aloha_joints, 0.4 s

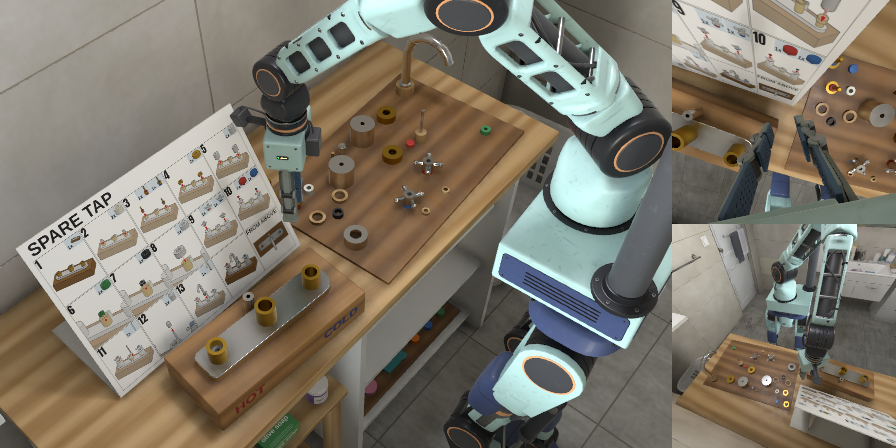R joints -54 39 -36 107 32 44 -29, 454 214 149, 0 1 -100, 50 -87 0, 35. Torso joints 445. Base. Camera -144 858 1126, 40 -51 -76, -79 -61 -1
[-0.947, 0.681, -0.620, 1.875, 0.565, 0.765, -0.512, 0.25, 0.445, 0.000, 0.000, 0.000]

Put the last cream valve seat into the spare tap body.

[-0.673, 0.717, -0.547, 1.820, 0.527, 0.754, -0.959, 0.25, 0.445, 0.000, 0.000, 0.000]
